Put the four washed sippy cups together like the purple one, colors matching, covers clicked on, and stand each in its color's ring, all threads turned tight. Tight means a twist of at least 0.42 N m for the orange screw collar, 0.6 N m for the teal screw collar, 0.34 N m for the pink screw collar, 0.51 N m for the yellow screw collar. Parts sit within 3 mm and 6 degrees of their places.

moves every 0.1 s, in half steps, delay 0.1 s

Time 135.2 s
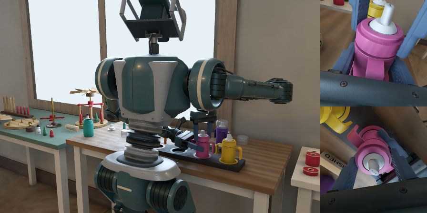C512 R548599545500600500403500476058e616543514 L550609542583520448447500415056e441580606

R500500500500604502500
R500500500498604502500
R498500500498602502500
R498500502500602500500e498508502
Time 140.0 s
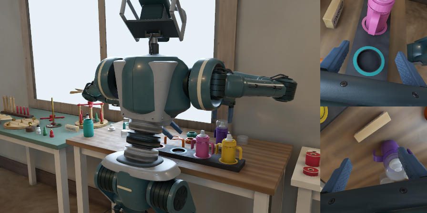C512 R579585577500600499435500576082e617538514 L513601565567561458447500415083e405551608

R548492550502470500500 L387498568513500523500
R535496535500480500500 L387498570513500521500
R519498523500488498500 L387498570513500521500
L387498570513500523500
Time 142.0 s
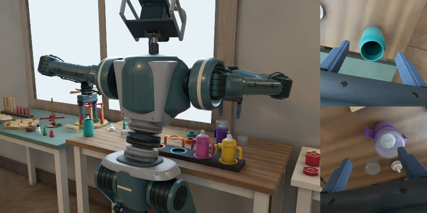C512 R587584586500600500423500563082e615537517 L397595635501600500446500416083e374519567

hold
L502500502500500500500
hold
L500508500
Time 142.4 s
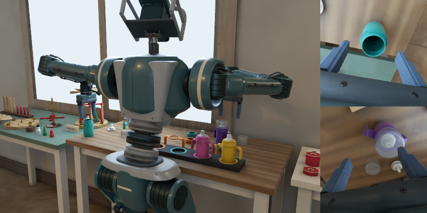C512 R587584586500600500423500563082e615537517 L396595636500600500447500415083e374519567

L500524500
L500542500
L500556500
L498556502
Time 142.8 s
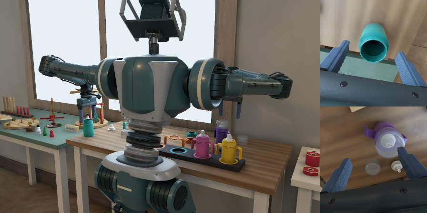C512 R587584586500600500423500563082e615537517 L396604636500600500447500415083e375520570

L498546502
L500530500
hold
hold
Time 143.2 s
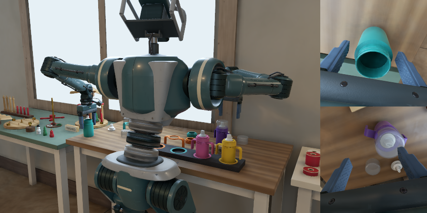C512 R587584586500600500423500563082e615537517 L396611636500600500447500415083e376521573

hold
L500500500500500500469
hold
hold
hold
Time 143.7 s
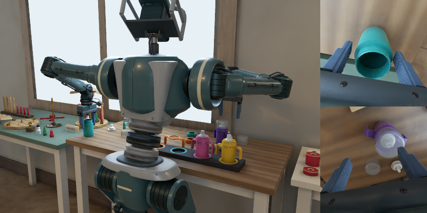C512 R587584586500600500423500563082e615537517 L396611636500600500447500415065e376521573

hold
hold
hold
L500500500500500500493
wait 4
R512502508500492500500 L506478496e496502490
R525506519500482500500 L518456489
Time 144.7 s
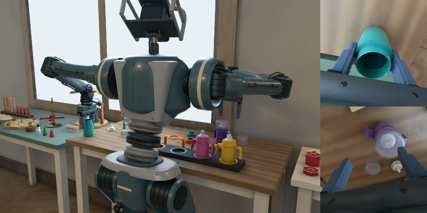C512 R587584586500600500422500563082e615537517 L396610636500600500447500415057e375521572

R539510530502470500500 L549452470
R554514542502458500500 L582462451
R570524555500448500500 L600478440
R576540559500442500500 L607492438e500502502
